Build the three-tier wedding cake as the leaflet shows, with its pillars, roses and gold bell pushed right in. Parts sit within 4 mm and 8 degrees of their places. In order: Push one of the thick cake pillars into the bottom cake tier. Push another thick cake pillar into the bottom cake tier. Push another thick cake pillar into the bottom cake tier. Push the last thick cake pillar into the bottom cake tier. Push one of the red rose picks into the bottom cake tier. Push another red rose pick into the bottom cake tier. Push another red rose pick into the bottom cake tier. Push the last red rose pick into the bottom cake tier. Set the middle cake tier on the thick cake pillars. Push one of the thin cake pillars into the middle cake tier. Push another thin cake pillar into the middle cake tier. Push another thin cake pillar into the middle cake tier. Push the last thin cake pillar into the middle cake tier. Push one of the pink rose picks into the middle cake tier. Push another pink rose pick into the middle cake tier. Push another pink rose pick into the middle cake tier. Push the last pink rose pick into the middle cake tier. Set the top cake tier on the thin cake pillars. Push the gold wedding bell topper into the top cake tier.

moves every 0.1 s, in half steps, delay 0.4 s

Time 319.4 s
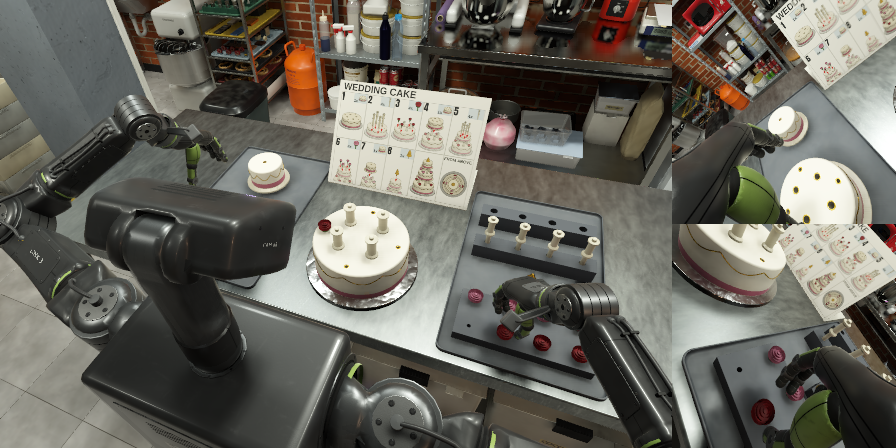C545 R570686363500600500478500598043t514518624i524576625m506576625r490540566l479539560e580635265 L414644443500600500462500407096t515512623i521394624m504394625r487393622l472396602e344628387

R497538499
R497540499t501506500i500494500m500494500
R499534498t501512500i500488500m500488500
R499524498t500512500i500488500m500488500
R499512498t500503500i500499500m500499500
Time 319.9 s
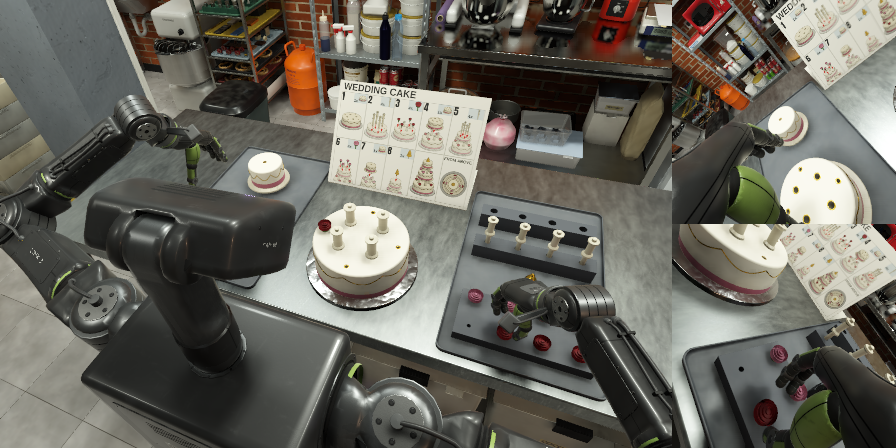C545 R570689364500600500478500598043t514518624i524576625m506576625r490540566l479539560e581635266 L414644443500600500462500407096t515512623i521394624m504394625r487393622l472396602e344628387

R499504498t500506498i500500499m500499498r500500499l500500498
Rt501511497i499498499m500497498r500500497l500500497
Rt501511497i499495499m500495498l501500497
Rt501511497i499494498m500493498r500500497l501501497
Rt500508498i499495499m500494499r500500497
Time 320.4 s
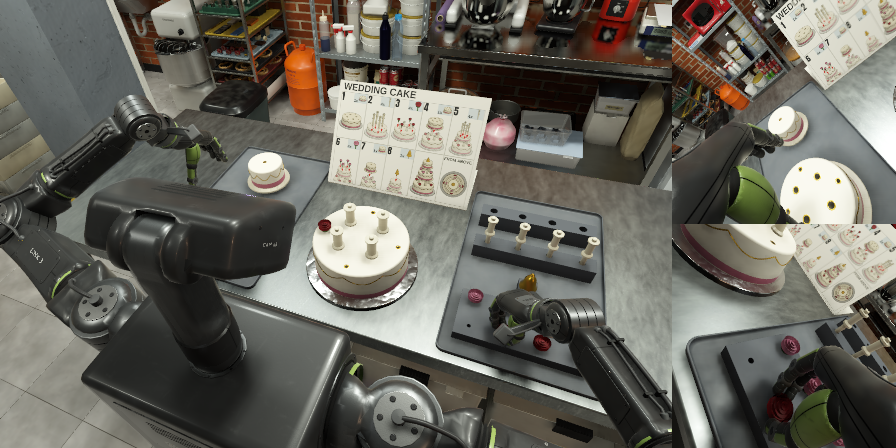C545 R570696364500600500478500598026t515526625i524566626m506567626r490540566l479539560e581634267 L414644443500600500462500407096t515512623i521394624m504394625r487393622l472396602e344628387

Rt500506499i500496499m500495499l500500498
Rr500500497l500500498
Rm500496499l500500498
Ri499497500r500501497l500501498
R499494498
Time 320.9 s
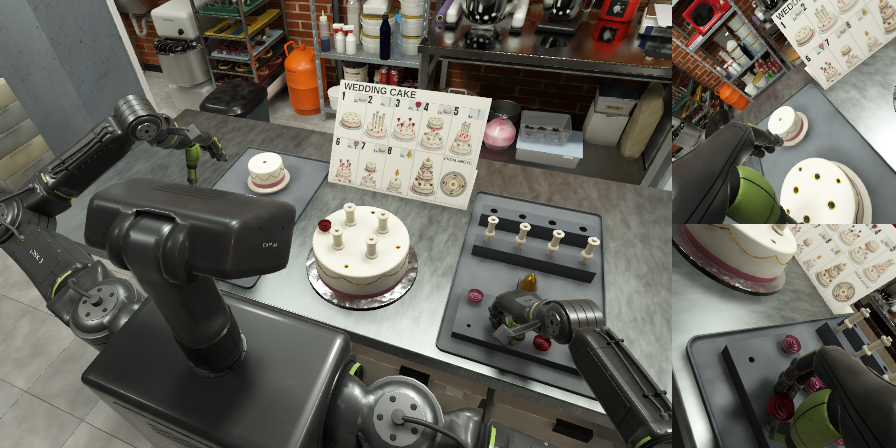C545 R570697364500600500478500598024t516528624i523566625m506568625r490540561l479540555e581635267 L414644443500600500462500407096t515512623i521394624m504394625r487393622l472396602e344628387

R499478498
R498458501r499501499l500501499
R489436510500502500500
R480424523500504500500
R465428543500508500500r500501499
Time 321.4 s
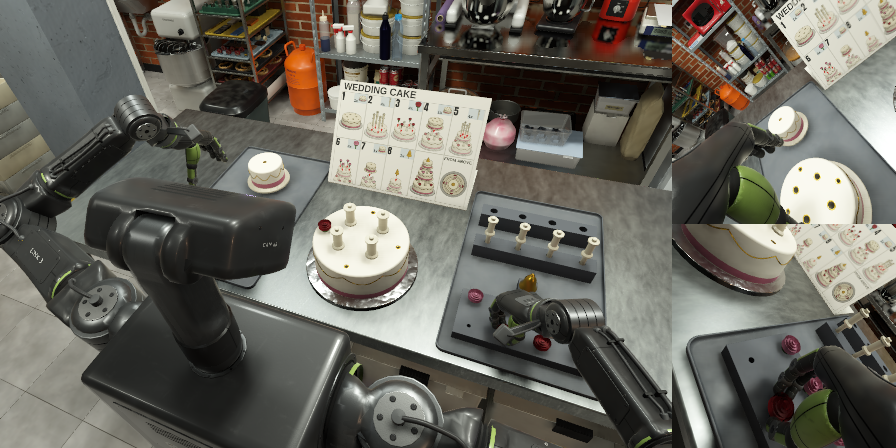C545 R570697364500600500478500598024t515527624i524566625m506568625r491541557l479540552e581635267 L414644443500600500462500407096t515512623i521394624m504394625r487393622l472396602e344628387

R451436561500510500500
R441446572500510500500
R439454576500512500500
R439462576500512500500e511460601
R437464577500512500500e502452603
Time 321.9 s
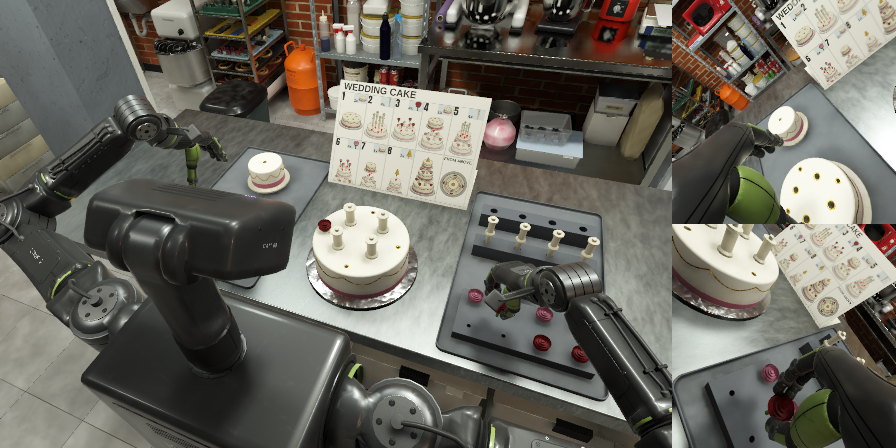C545 R564679371500600500482500598024t515527624i523566625m506568625r490542556l478541551e583633271 L414644443500600500462500407096t515512623i521394624m504394625r487393622l472396602e344628387

R436466575503514501500
R436470575503514501500
R437470577500514500500
R438472578500514500500
R435472577502514499500e459464599
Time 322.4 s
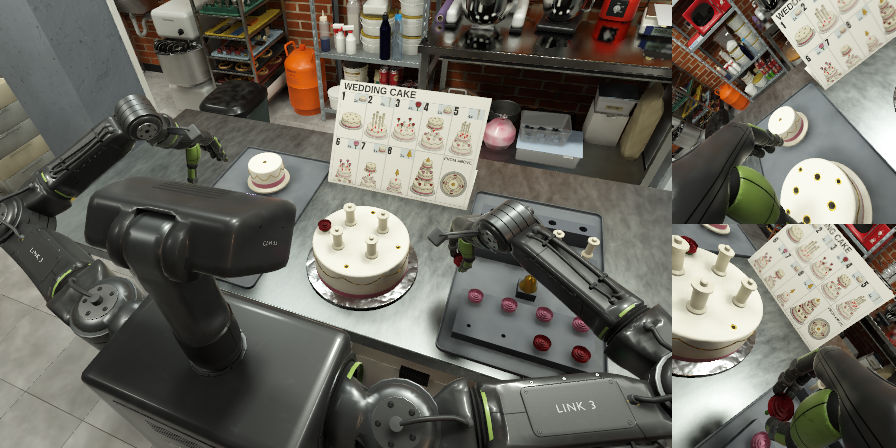C545 R549669390500600499492501600024t515527624i523566625m506568625r490542556l478541551e586622298 L414644443500600500462500407096t515512623i521394624m504394625r487393622l472396602e344628387

R437474577502514499500t500508498i500497499r500501500e450464595
R437476577502512499500
R437484577501512502500
R435494577503512501500t500509498i499496499m500495499
R439506576502510499500t500510497m500494498
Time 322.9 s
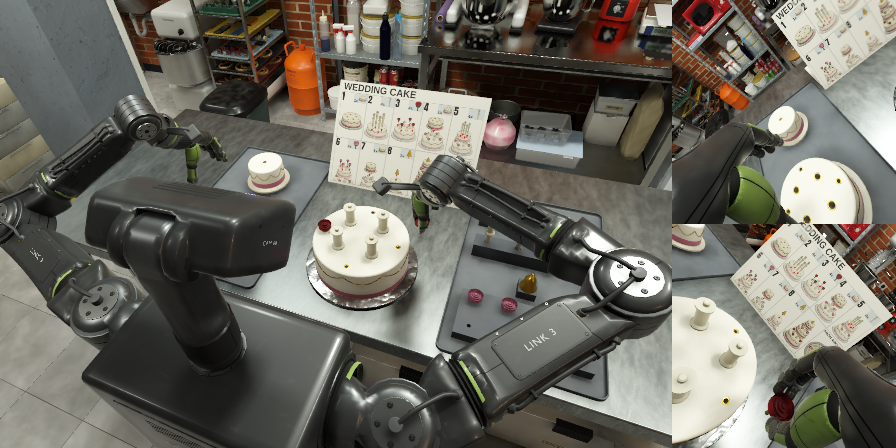C545 R530661414500600500506500600024t515527624i523566625m506568625r490542556l478541551e578613326 L414644443500600500462500407096t515512623i521394624m504394625r487393622l472396602e344628387

R447530565502508499500t500511497i499495499e437508568
R461550549503508501500t500512497i499494498m500493497
R480550527503506501500m500493498
R493540508t501512497
R500520500t501510498i500496500m500494499
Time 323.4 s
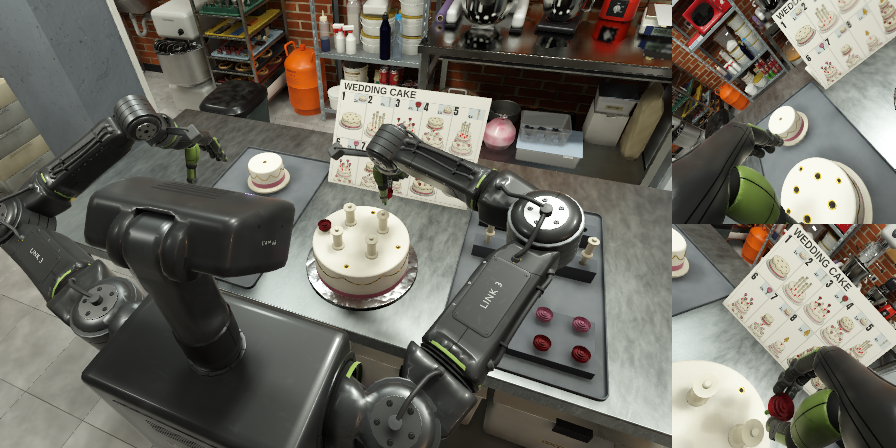C545 R514660433500600499516500599024t515528624i524566625m506568625r490543556l478542551e561609350 L414644443500600500462500407096t515512623i521394624m504394625r487393622l472396602e343628387

Rt501508499i500497500m500495499
R502498495500502500500
hold
hold
hold
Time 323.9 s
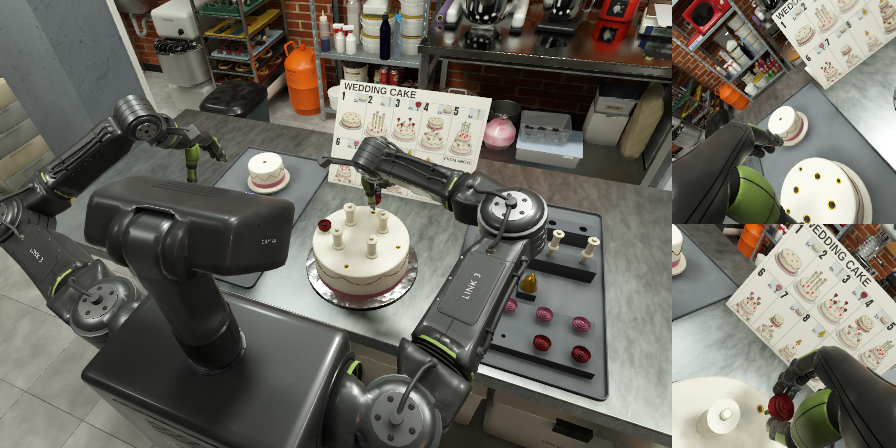C545 R509671441500600500520500598024t515528624i524566625m506567626r490543556l478542551e554614358 L414644443500600500462500407096t515512623i521394624m504394625r487393622l472396602e343628387

hold
R503498496
R505498496
hold
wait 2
R502500499
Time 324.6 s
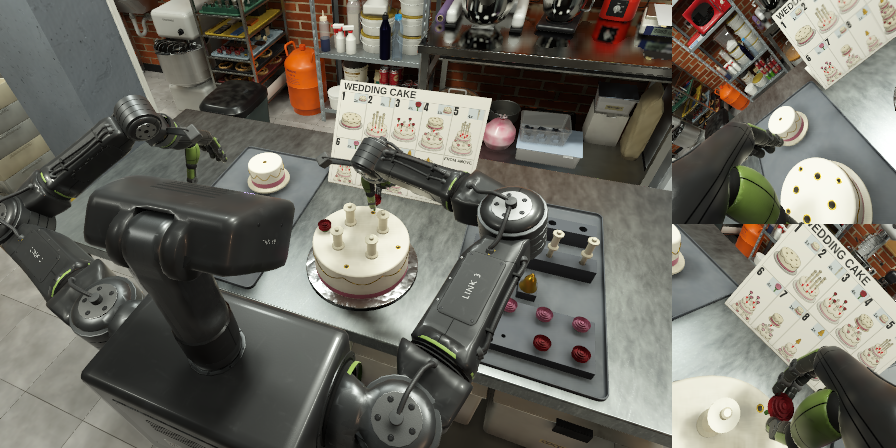C545 R509671441500600500521500598024t515527625i524566625m506567626r490543556l478542551e554614358 L414644443500600500462500407096t515512623i521394624m504394625r487393622l472396602e343628387

R501502502
R499504503498500501500
R497506504
R498506505498500501500
R500506504
R501506502
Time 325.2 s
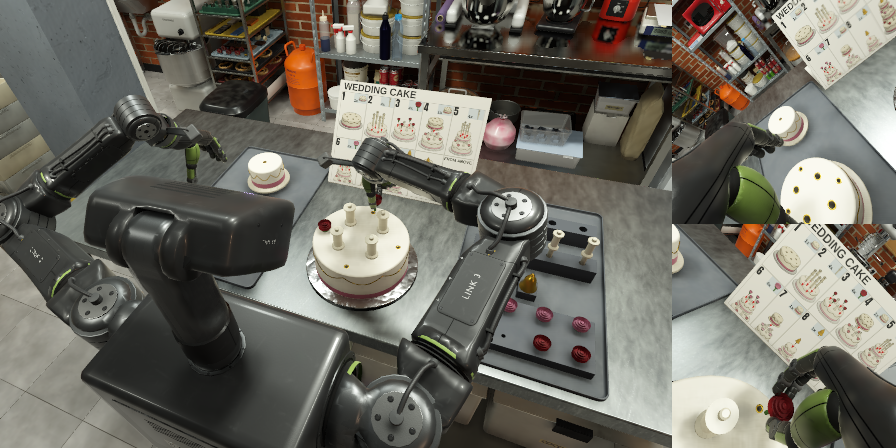C545 R509671441500600500521500598024t515527625i524566625m506567626r490543556l478542551e554614358 L414644443500600500462500407096t515512623i521394624m504394625r487393622l472396602e343628387

R502508499500500500500
R501508497
R501508497
R501510497
R501510497
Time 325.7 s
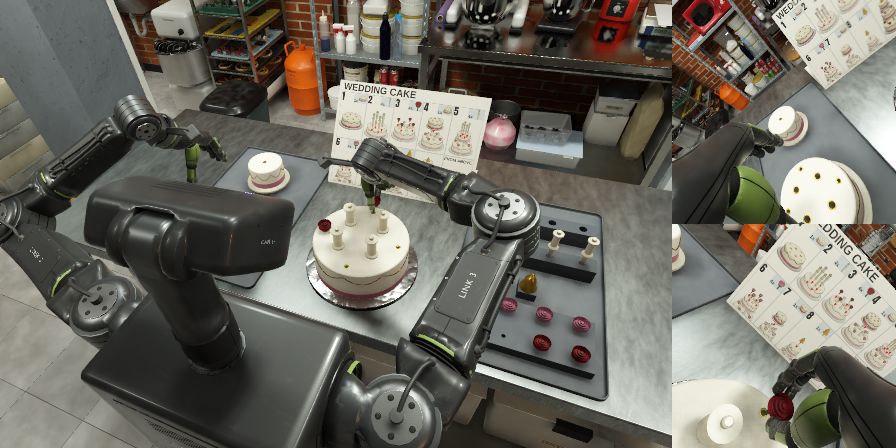C545 R508674443499600498521502598024t515527625i524566625m506567626r490543556l478542551e553616360 L414644443500600500462500407096t515512623i521394624m504394625r487393622l472396602e343628387

R501508497
R501508497
R501508497t502509498m500495498
R501508497
R501508497
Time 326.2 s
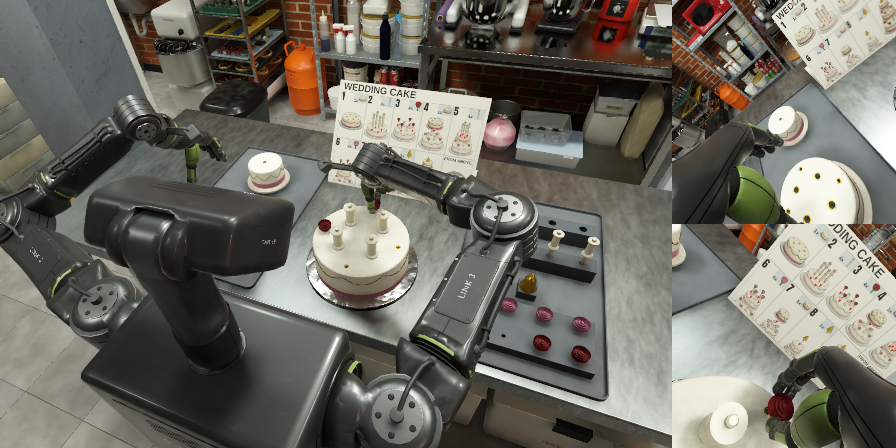C545 R508677443499600498521502598024t515527625i524566625m506567626r490543556l478542551e553617360 L414644443500600500462500407096t515512623i521394624m504394625r487393622l472396602e343628387

R503510496
R503506496
R503502496e496496502
Rt500510497
Rt499512497i499496499m499494498
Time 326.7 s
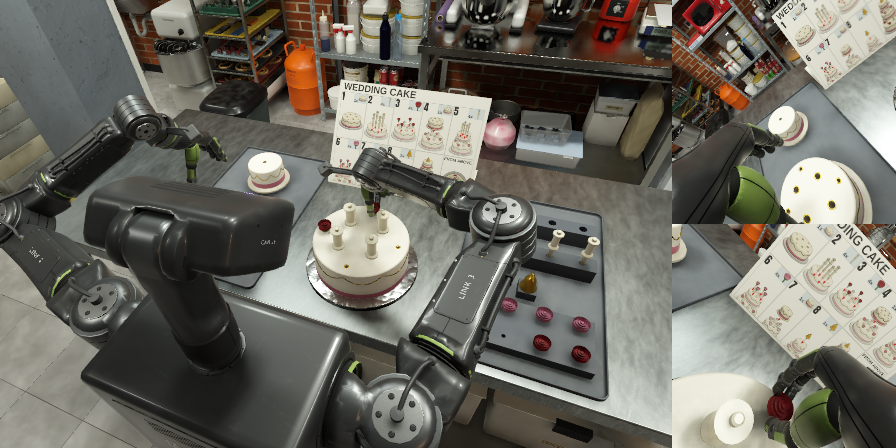C545 R508680443499600498521502598024t516527625i524566625m506567625r490543556l478542551e553619361 L414644443500600500462500407096t515512623i521394624m504394625r487393622l472396602e343628387

Rt499513496i499495498
Rt500506499i500497499m500497499
R501498497t501500500i500500501m501500500
Rt500497500i500502500m501502500
R501496497t500496500i500504500m500504500
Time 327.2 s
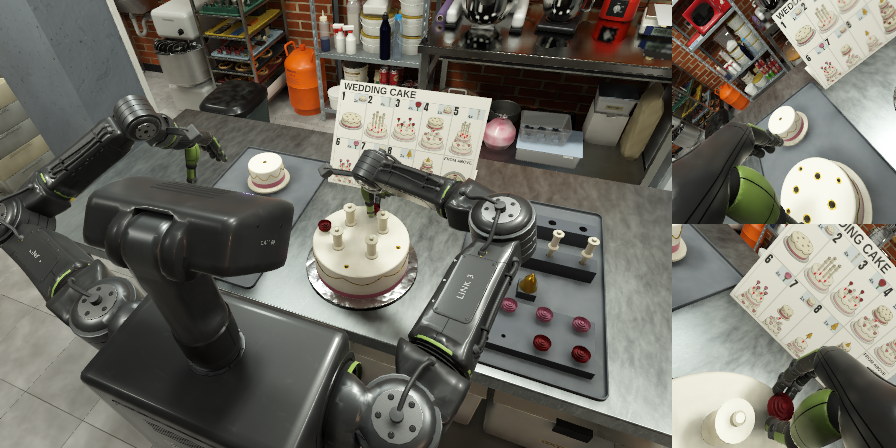C545 R508680443499600498521502598023t517527624i524566625m506567625r490543556l478542551e553618361 L414644443500600500462500407096t515512623i521394624m504394625r487393622l472396602e344628387

Rt499492500i500509500m500508500r500499502l500499501
R501496497i500508500r500500504l500499504
Rt499496500i500504500m500503500r500499504l500499503
Rl501499505
R501494497t499499500i500501500m500501500r500497504
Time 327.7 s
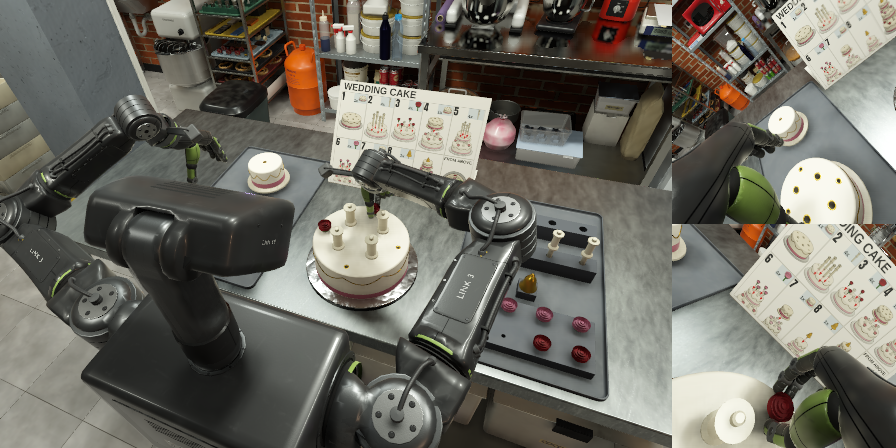C545 R508680443499600498521502598031t517523625i524569625m506570625r490543556l478541551e552618361 L414644443500600500462500407096t515512623i521394624m504394625r487393622l472396602e344628387

R501476497r500498504l501499504
R502452495l500500502
R508426489r500500502
R517410479500502500500r500500502l500500501e511456477
R535410461500504500500e526450461
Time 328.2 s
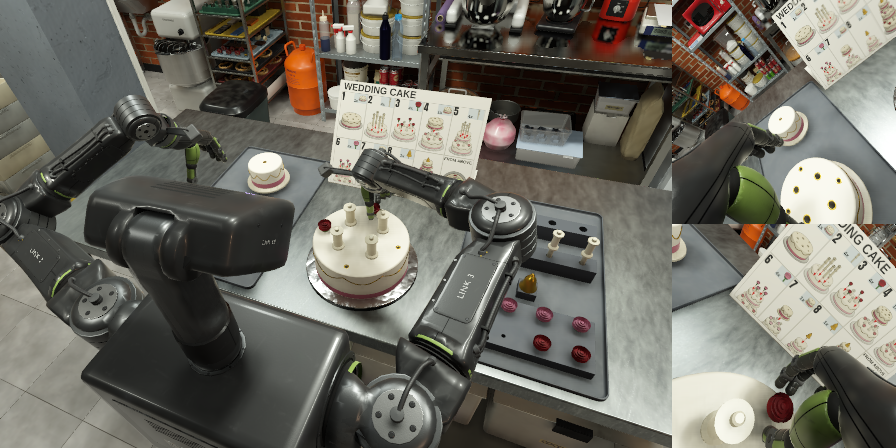C545 R508679443499600498521502598042t515518625i524575626m506575625r490540563l479539558e552618361 L414644443500600500462500407096t515512623i521394624m504394625r487393622l472396602e343628387

R549426441500504500500
R565454427500504500500
R573480421500504500500
R574500418498504501500
R574514418498504501500e559512419
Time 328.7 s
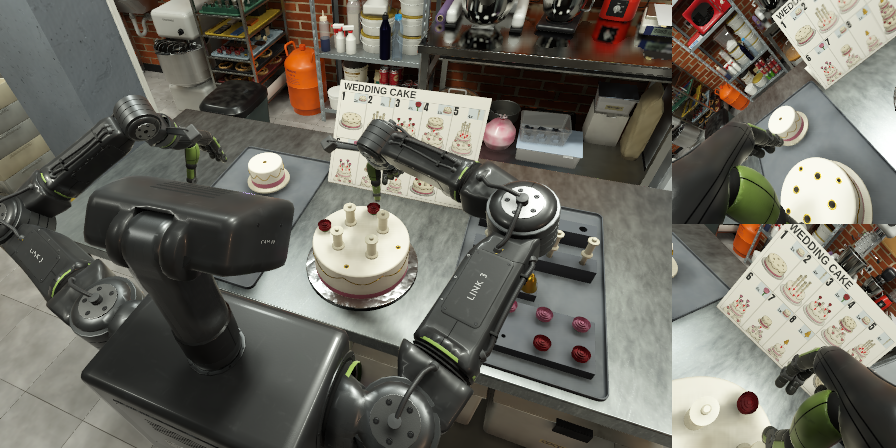C545 R512661439499600498523502597043t515517625i524576626m506576625r490540566l479539560e556609355 L413644443500600500462500407096t515512623i521394624m504394625r487393622l472396602e343628387

R572522419500504500500e554518414
R570526420500504500500e549524412
R572530419500506500500
R572530419
R572532419497504499500
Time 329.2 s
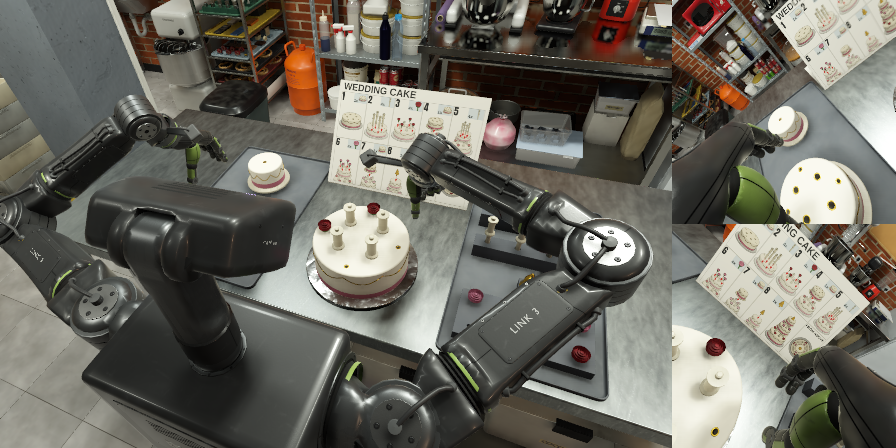C545 R531657419499600499526501596043t515517625i524576626m506576625r490540566l479539560e573608335 L414644443500600500462500407096t515512623i521394624m504394625r487393622l472396602e343628387

R571530422499506498500
R569530421500506500500
R570528420500504500500
R570530420500504500500
R569532421500504500500
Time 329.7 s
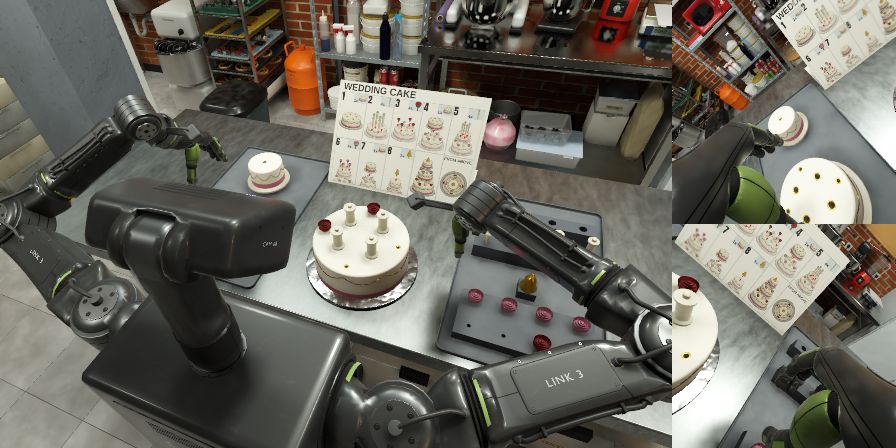C545 R550665397499600499530501595043t515517625i524576626m506576625r490540566l479539560e584617309 L414644443500600500462500407096t515512623i521394624m504394625r487393622l472396602e343628387

R569532421499504498500
R570534423499504498500
R565536427
R558538435500502500500e467532430
R539534452
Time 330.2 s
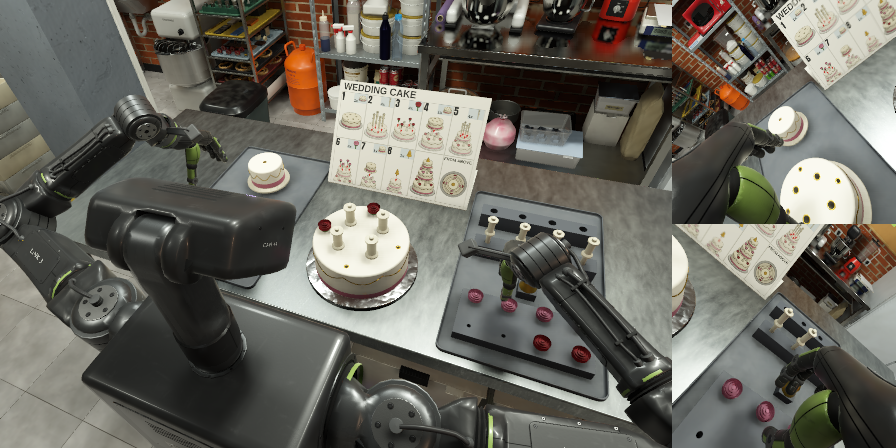C545 R571674374499600500535500594043t515517625i524576626m506576625r490540566l479539560e585629280 L414644443500600500462500407096t515512623i521394624m504394625r487393622l472396602e344628387

R524528471500502500500
R509516487
R501504497
hold
hold
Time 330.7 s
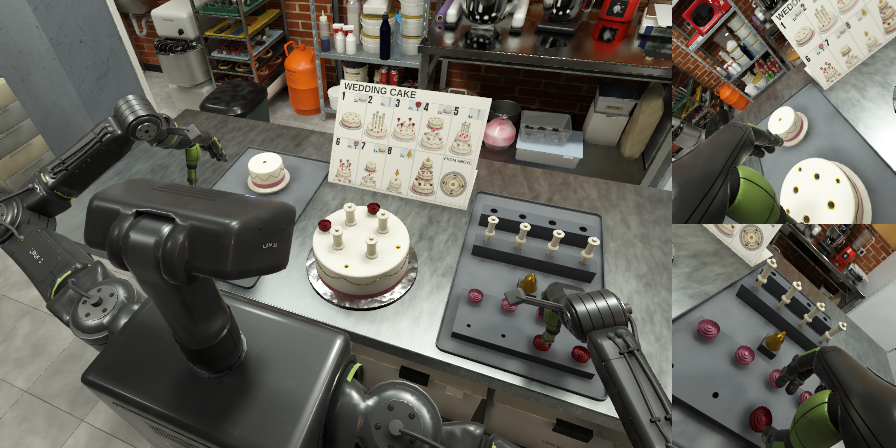C545 R586684358500600501537500593043t515517625i524576626m506576625r490540566l479539560e577637259 L414644443500600500462500407096t515512623i521394624m504394625r487393622l472396602e344628387

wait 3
R496498502
hold
hold
R499498498
hold
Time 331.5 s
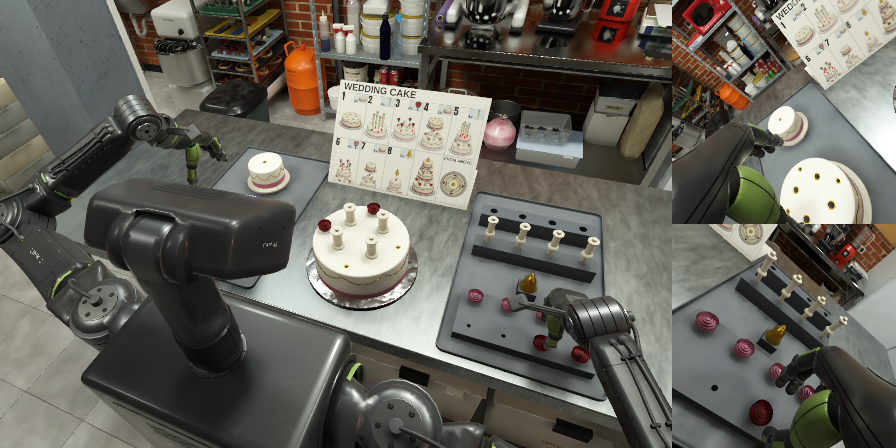C545 R586686357500600500537500593043t515517625i524576626m506576625r490540566l479539560e577638258 L414644443500600500462500407096t515512623i521394624m504394625r487393622l472396602e344628387

R499506498
R496518497
R496532497
R496540497
R498538496t500513500i500488500m500488500
R499530498
R499520498t500508500i499492500m500492500
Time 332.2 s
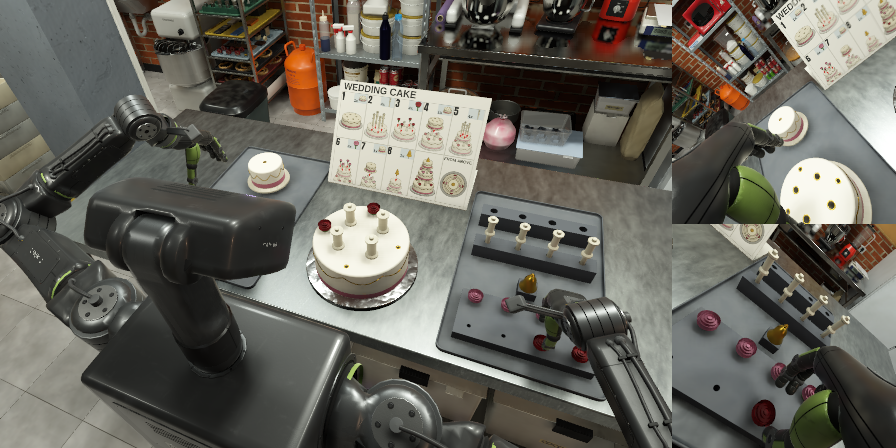C545 R586688357500600500537500593043t515517625i524576626m506576625r490540566l479539560e577638258 L414644443500600500462500407096t515512623i521394624m504394625r487393622l472396602e344628387

Rt500504499i499498499m500499499r500500499l500500499
Rt501509497i499497499m500497498r500500497l500500497
Rt501510497m500495498l501500497
Rt500507498m500496499r500500497
Rr500500497l501501497
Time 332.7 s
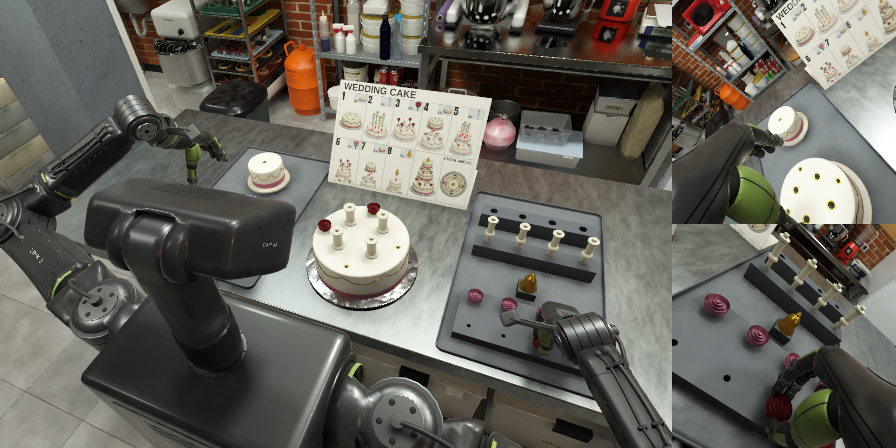C545 R586696357500600500537500593026t515526625i524566626m507568626r490540566l479539560e577637259 L414644443500600500462500407096t515512623i521394624m504394625r487393622l472396602e344628387

Rr500500497
Rr500500497l500500498
Rr500500497l500500498
hold
Rr500501498l500501498
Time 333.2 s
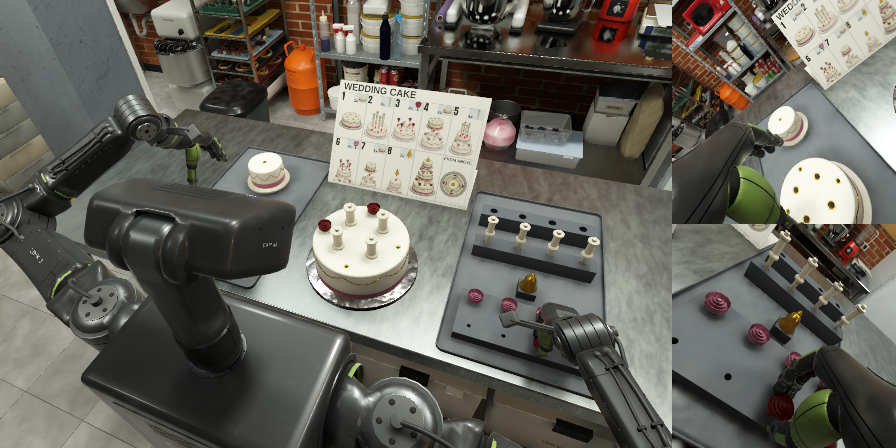C545 R586697357500600500537500593024t515528624i524567626m507568625r490540562l479539556e577637259 L414644443500600500462500407096t515512623i521394624m504394625r487393622l472396602e344628387

R499488498
R499468498
R491446504r499501499l500501499
R480430514500498500500
R464428531
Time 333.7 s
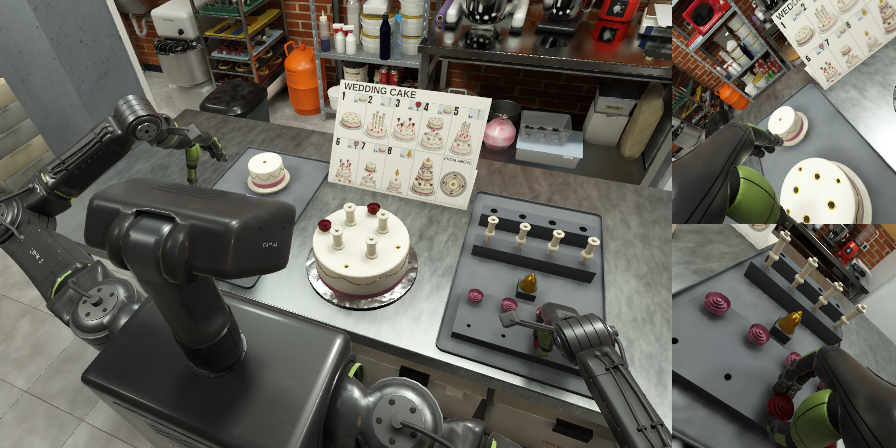C545 R586697357500600500537500593024t515528624i524567626m507568625r491540558l479540553e577637259 L414644443500600500462500407096t515512623i521394624m504394625r487393622l472396602e344628387

R445438546498496501500r500502499
R428452559498494501500
R423464566500494500500
R421470566500494500500
R422476564500494500500e519458595
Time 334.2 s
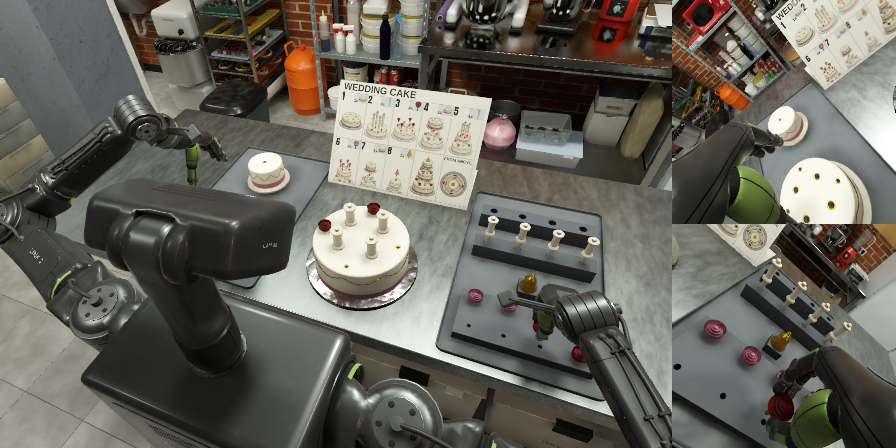C545 R582683360500600500537500593024t515527624i524566626m507568625r490541557l478542551e578636261 L414644443500600500462500407096t515512623i521394624m504394625r487393622l472396602e344628387

R420480565500492500500e512456600
R421480566502492499500e503456605
R418484565503494501500e496460604
R420484565501494502500e484460607
R420484565500494500500
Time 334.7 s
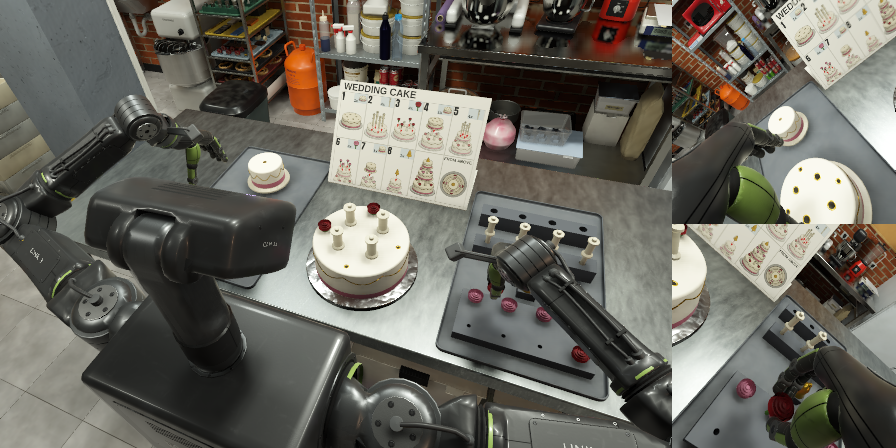C545 R561674377500600499531501595024t515527624i524566626m507568625r490543556l478542551e586627284 L414644443500600500462500407096t515512623i521394624m504394625r487393622l472396602e344628387

R422486564502494499500
R422492564503494501500
R425496560501494502500
R441502548i500497499m499495498
R461510530t500506499e474494548
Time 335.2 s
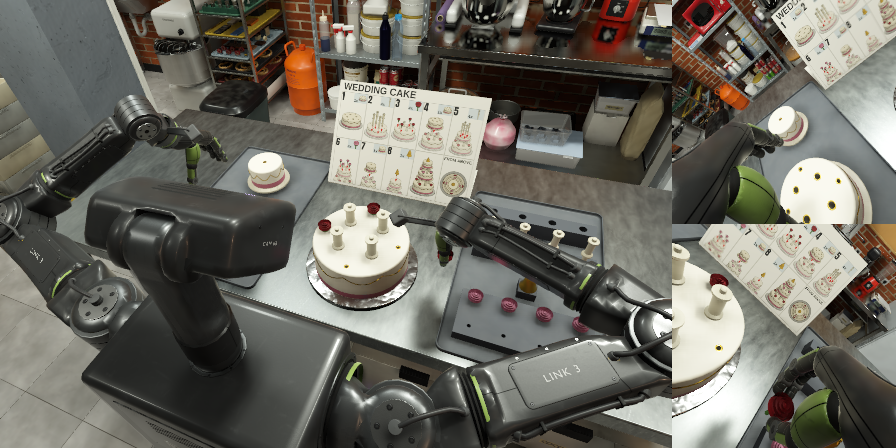C545 R540670396500600499526501597024t515527624i524566626m507568625r490543556l478542551e583616313 L414644443500600500462500407096t515512623i521394624m504394625r487393622l472396602e344628387

R480512514m500496498
R495504503
Rt500508498i499497499m500495499
hold
hold
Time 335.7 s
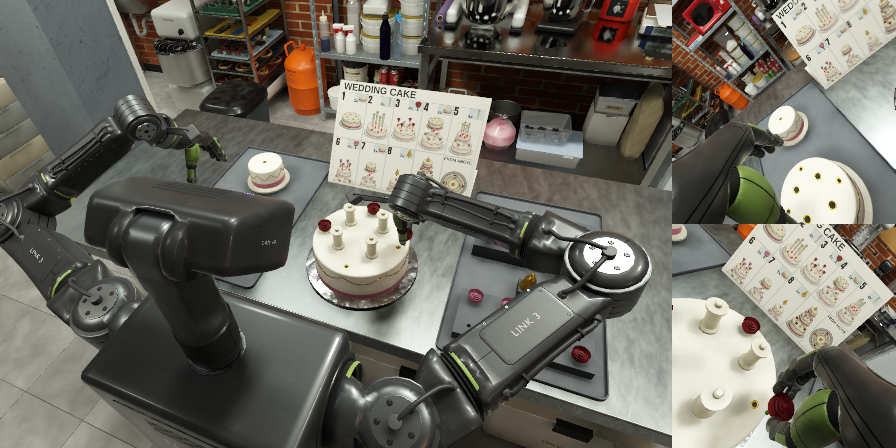C545 R522670410500600499522501598024t515527624i524566625m506568625r490543556l478542551e574613335 L413645444500600500462500407096t515512623i521394624m504394625r487393622l472396602e343628387

hold
hold
R503498496
hold
hold
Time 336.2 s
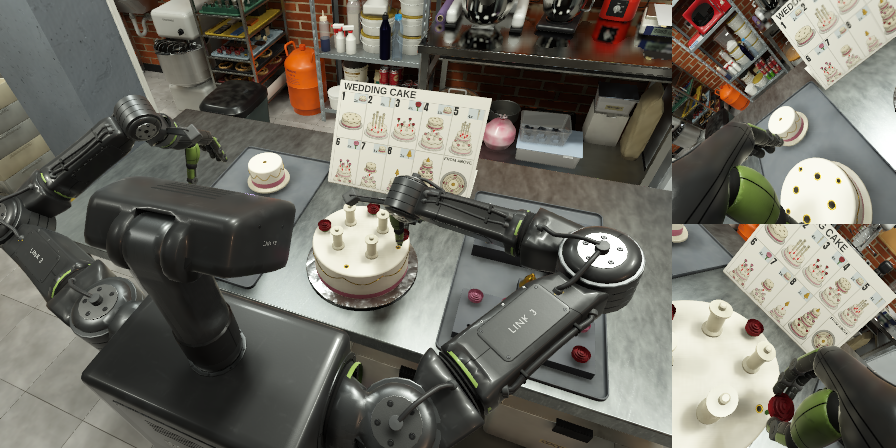C545 R521671411499600500522501598024t515527624i524566625m506567625r490543556l478542551e574613336 L414644443500600500462500407096t515512623i521394624m504394625r487393622l472396602e343628387

hold
R500500500
R499504503
R497506504498498501500
R497508504496498502500
R498508501
R498508501
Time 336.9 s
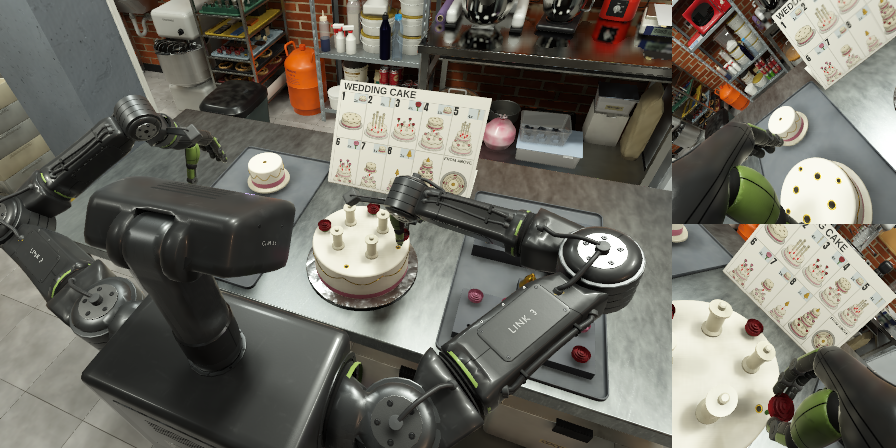C545 R522671411499600500522501598024t515527624i524566625m506567625r490543556l478542551e574613336 L414644443500600500462500407096t515512623i521394624m504394625r487393622l472396602e343628387

R500508500
R502510499
R501510497
R501510497
R501510497
